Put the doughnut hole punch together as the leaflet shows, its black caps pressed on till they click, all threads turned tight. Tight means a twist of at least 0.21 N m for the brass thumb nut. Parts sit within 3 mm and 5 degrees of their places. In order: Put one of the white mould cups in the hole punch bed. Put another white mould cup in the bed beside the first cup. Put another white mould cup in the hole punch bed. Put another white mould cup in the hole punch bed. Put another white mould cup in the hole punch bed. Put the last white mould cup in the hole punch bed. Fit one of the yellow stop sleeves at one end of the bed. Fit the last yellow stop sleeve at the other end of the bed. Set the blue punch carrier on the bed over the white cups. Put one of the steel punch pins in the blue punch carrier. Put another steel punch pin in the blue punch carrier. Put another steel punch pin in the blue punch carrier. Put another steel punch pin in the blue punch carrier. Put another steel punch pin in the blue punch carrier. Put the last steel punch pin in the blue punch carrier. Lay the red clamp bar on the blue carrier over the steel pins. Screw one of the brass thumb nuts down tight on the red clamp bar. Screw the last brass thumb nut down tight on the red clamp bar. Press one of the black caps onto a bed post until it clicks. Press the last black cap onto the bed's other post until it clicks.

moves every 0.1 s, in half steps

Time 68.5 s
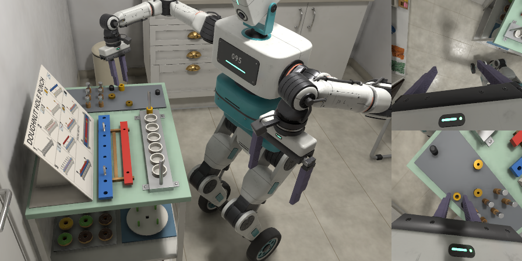C540 R429728606513598489435500424038e475660665 L557667410500600500438500578128e619624444

R499524498
R499544498
R500534500
R498516501
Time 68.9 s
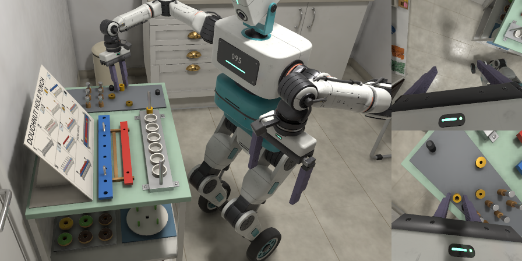C540 R429735606514598489435500424038e475660664 L556667410500600500438500578128e619624444

hold
hold
R500500500500500500485
hold
hold
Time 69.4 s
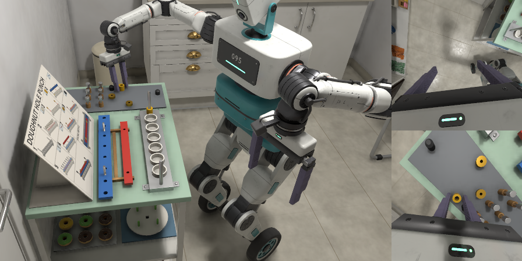C540 R429735606513598489435500424030e475660664 L557667410500600500438500578128e619624444

hold
hold
hold
R500488500
R503476497500502500500
